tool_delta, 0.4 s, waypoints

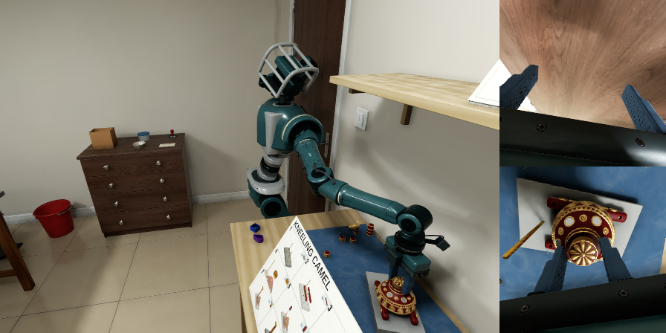R 400 614 556, 2 100 0, 20 0 -98, 43. L 243 325 1813, 77 55 32, 37 3 -93, 110. Base. Camera 733, -1 41 91, 100 3 0

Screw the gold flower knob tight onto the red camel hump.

R500500500500500390500 L500500500 B500500500
